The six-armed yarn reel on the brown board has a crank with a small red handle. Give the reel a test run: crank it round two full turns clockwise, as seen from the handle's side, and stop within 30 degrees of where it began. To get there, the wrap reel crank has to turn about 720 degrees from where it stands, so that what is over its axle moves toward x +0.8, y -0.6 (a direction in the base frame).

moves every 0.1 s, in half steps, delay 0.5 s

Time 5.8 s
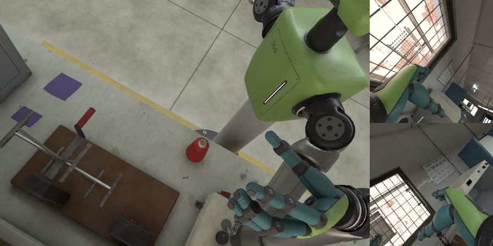C563 R507572406494498400406467507096t515488623i521606624m504606625r487607622l472604602e573638503 L538569268422491562554541573096t515512623i521394624m504394625r487393622l472396602e574668244

hold
Lt507496501i500497499m500499500
Lt537474501i501491496m500491499r500496499
Lt558443487i503475486m500478495r499487495l497496497
Lt549419467i505470479m500461483r497472485l494491493
Lt509413453i504473478m500465479r496470480l490484486
Lt485440464l491484485
Lt480469482i501495495m501492492r498491492l494492492
Lt490491495i501499499m501498498l498497497
Lt496498500i499517509m500511509r500504504l499500499
Lt502502502i498541510m500537517r501524513l501509506
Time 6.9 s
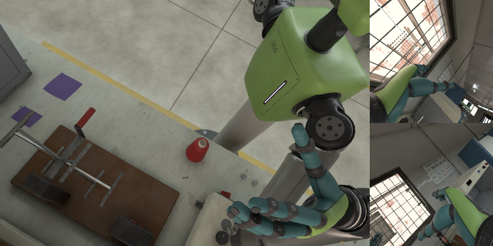C563 R507572406494498400406466507096t515488623i521606624m504606625r487607622l472604602e573638503 L538569268422491562554541573073t574459612i524373613m504369619r486378616l470393601e574668244

Lt504505503i497551501m500556510r503547513l504529510
Lt505505503i498537492m500551497r503551503l506542504
Lm500529492r502535494l505536496
Lr501516494
Lm500504499r500506497
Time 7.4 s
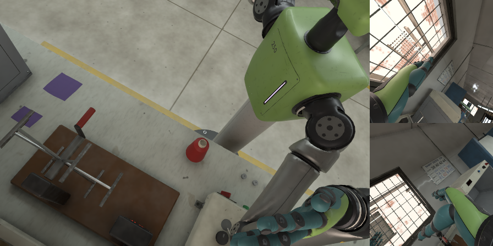C563 R507572406494498400406467507096t515488623i521606624m504606625r487607622l472604602e573638503 L538569268422491562554541573026t559399576i526365607m505350606r483358601l461381590e574668244

Li500501499r500503497l501503497
Lr500502498
L496498504
L490496507498500500500l500501500
L483494511
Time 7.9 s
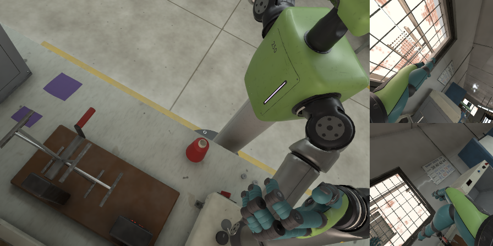C563 R507572406494498400406467507096t515488623i521606624m504606625r487607622l472604602e573638503 L538569268422491562554541573000t564404580i523419606m504414612r487418608l467428594e574668244

L479490515496500500500
L473490521496500500500e498488496
L467490526494500500500e498486494
L462488532492500502500e494484496
L456488538492500502500e492482496
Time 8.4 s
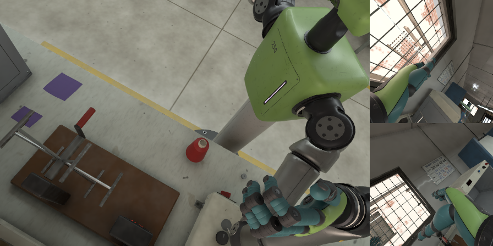C563 R507572406494498400406466507096t515488623i521606624m504606625r487607622l472604602e573638503 L537568269422492562554541573000t564404580i523420605m504416612r487421606l468431591e574668244

L452492543492500502500e492480496
L449494549490498501500e490478495
L445496555486498501500e490474495
L443500559484498501500e490472495
L441508561482498501500e492474496
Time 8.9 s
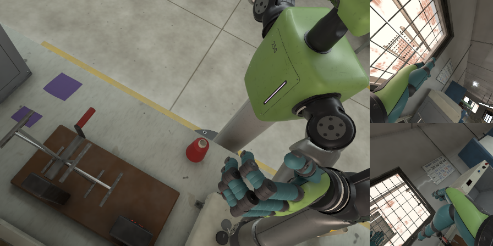C563 R507572406494498400406466507096t515488623i521606624m504606625r487607622l472604602e573638503 L529566275422495563554545571000t564404580i523420605m504416612r487421606l469432591e572664244

L440514565480498501500e492474496
L438522569480498503500e494472496
L440530569478500503500e496472494
L440540569474500503500e496472494
L442548567472500502500e496470494
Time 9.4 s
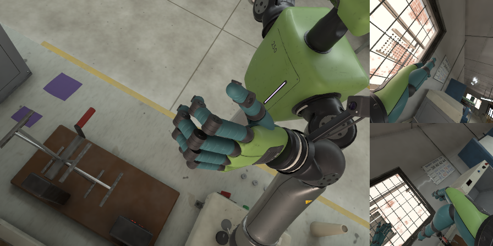C563 R507572406494498400406467507096t515488623i521606624m504606625r487607622l472604602e573638503 L514565289421502562553554566000t564404580i523420605m504416612r487421606l469432591e570657242

L444556567472500502500e498472494
L449566563472502502500e498472494
L453574558470502502500e502472492
L455582550468502502500e502472492
L462588544468504500500e504474492
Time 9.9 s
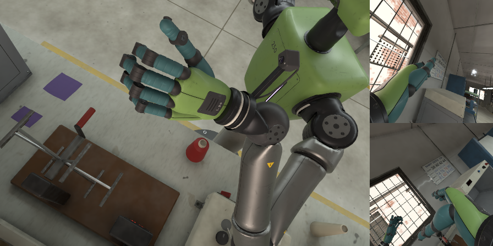C563 R507572406494498400406467507096t515488623i521606624m504606625r487607622l472604602e573638503 L497572307420514559551568553000t564404580i523420605m504416612r487421606l469432591e568649241

L466592536468506498500e504476492
L470596528468506498500e506476492
L475598521468506498500e506476492
L479598515470506496500e506476494
L486594507472506494500e506478494
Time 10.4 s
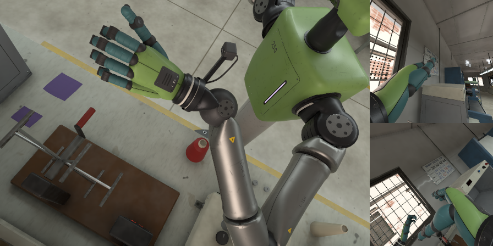C563 R507572406494498400406467507096t515488623i521606624m504606625r487607622l472604602e573638503 L482592324420528554549581531000t564404580i523420605m504416612r487421606l469432591e567641240

L488592501472506494500e506480494
L492588496474506495500e506482494
L496580492478506495500e506484494
L499572490480506495500e506486494
L501562490482506495500e504488496
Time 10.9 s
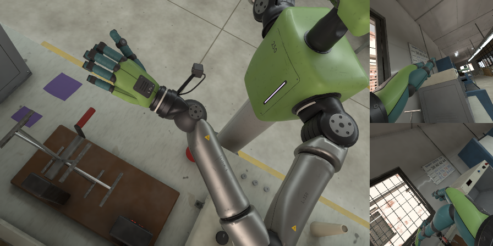C563 R507572406494498400406467507096t515488623i521606624m504606625r487607622l472604602e573638503 L475619331424544547552586503000t564404580i523420605m504416612r487421606l469432591e569635238

L503552490484504495500e504488498
L503542490488502495500e502490498
L500532492490502495500e502492498
L500520494e502494498
Le502496500
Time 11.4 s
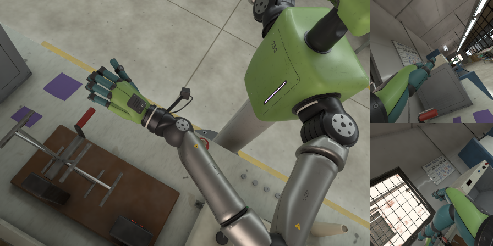C563 R507572406494498400406466507096t515488623i521606624m504606625r487607622l472604602e573638503 L473643329428558539555581481000t564404580i523420605m504416612r487421606l469432591e570631236

hold
hold
hold
L482512503
L464526506498500500500
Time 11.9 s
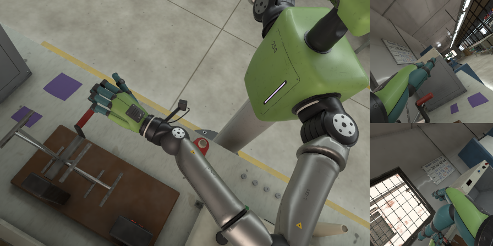C563 R507572406494498400406467507096t515488623i521606624m504606625r487607622l472604602e573638503 L473653327432564535557577471000t564404580i523420605m504416612r487421606l469432591e571629236

L447542509
L443550511i500508497m500508496r501508496l501506496
L449550509i500513493m500514492r501514492l501510493
L464544506500500500500i500512493m500514492r501513492l501510493
L480536503i500511491m500512491r500512491l501509492
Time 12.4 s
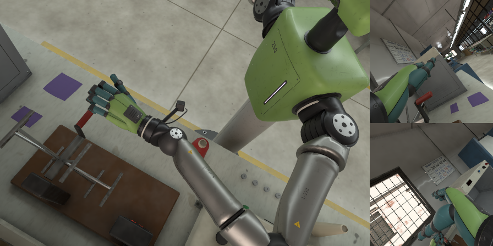C563 R508572406494498400406466507096t515488623i521606624m504606625r487607622l472604602e573638503 L471655327432564535557577471000t564404580i523420605m504416612r487421606l469432591e570630237

L490528499i500509491m500510490r500510490l500499502
L496514500i500508490m501509489r500509490
L498504502i500507490m501508489r500507489
L498500502i500506490m500507489r500506489
Li499506490m499507488r500506489
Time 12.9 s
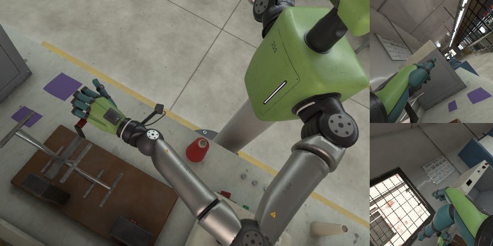C563 R507572406494498400406467507096t515488623i521606624m504606625r487607622l472604602e573638503 L458668329432565534558576470000t564404580i523433597m504431603r488435597l470442584e562641244

L498500500i500506489m500507488r500506488
L498500502i500505489m500506488r501505488
Li500499500m501500500r501500500l500502498
Lt498499500i500500499m500500499r500499500
L500500500i500500499m500500499r500500499l500503498
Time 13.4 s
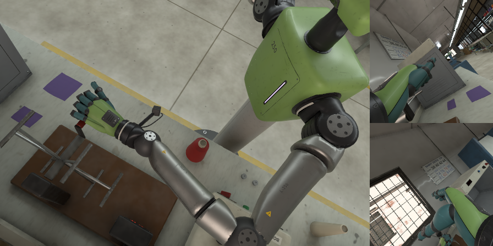C563 R507572406494498400406467507096t515488623i521606624m504606625r487607622l472604602e573638503 L457671329432565534557576470000t564404580i522445581m505445585r487449580l470439587e562645245

Lt498499499i500500498m500500498r499500498l500503498
Lt498499499i500500498m500500497r500500498l500503497
Lt497499499i500500498r500500498l501503497
L498500500t495498499i500500497m500500496r500500497
L488500507t495498499i500500497m500500497e487492509
